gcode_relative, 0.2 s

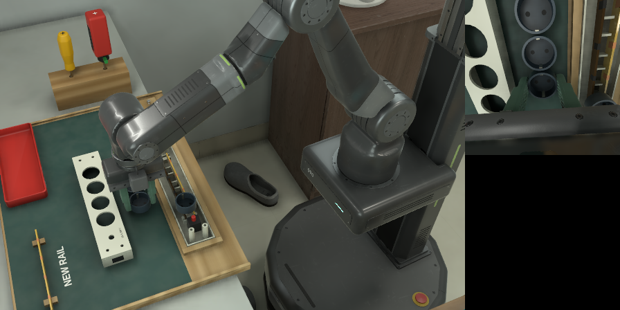R 625 -41 37, 0 0 -100, -100 8 0, 41. Camera 789 701 910, -32 -63 -71, -89 45 0

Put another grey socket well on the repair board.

G91 G1 X0.0 Y0.0 Z0.0 A0.0 B0.0 C0.0 S53.7
